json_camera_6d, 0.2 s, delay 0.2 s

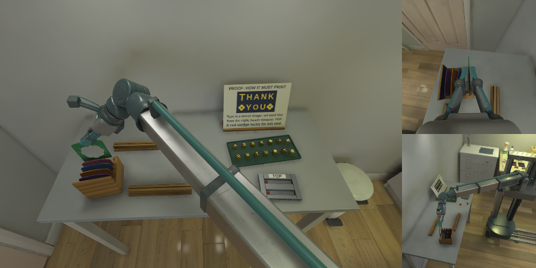R -349 20 607, -75 53 40, -19 -75 63, 2. Camera 668, -2 -64 -77
{"arm": {"position": [-0.349, 0.020, 0.607], "rotation": [-0.635, -0.392, -0.666, -0.193, -0.753, 0.628], "gripper": 0.002}}

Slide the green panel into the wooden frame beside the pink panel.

{"arm": {"position": [-0.348, 0.054, 0.648], "rotation": [-0.636, -0.392, -0.665, -0.193, -0.753, 0.628], "gripper": 0.000}}
